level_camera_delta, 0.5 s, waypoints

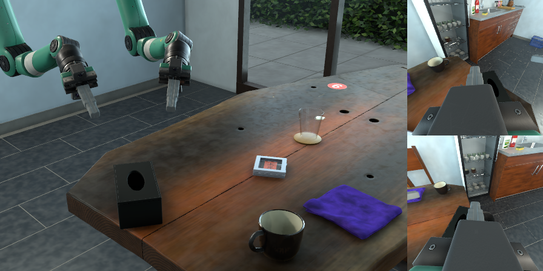R -258 417 1033, 44 41 -80, -89 11 -43, 0. L -80 419 1075, -4 39 -92, -100 -10 0, 0. Base. Camera 671, 0 42 91, 100 0 0

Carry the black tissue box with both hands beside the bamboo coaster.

R500624500 L500624500500500500501 B500500500
